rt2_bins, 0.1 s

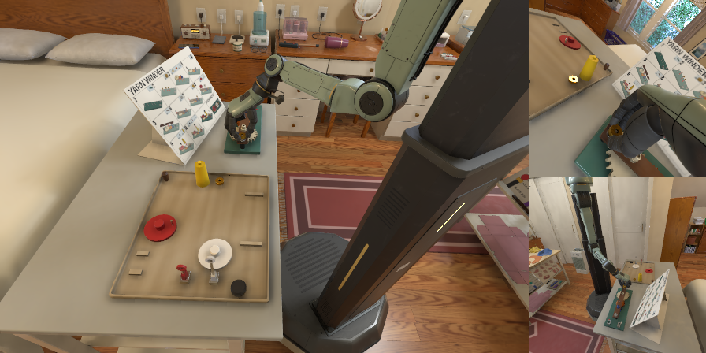R 433 232 82, -1 -1 -100, 28 96 -1, 19, tips 19 35 149, 31 71 150, 8 74 150, -14 52 67. Base. Camera -282 526 630, 62 -35 -70, -45 -89 5

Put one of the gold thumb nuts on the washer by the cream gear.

0 128 128 128 128 128 108 248 128 129 127 128 128 128 128 128 128 128 128 128 128 128 128
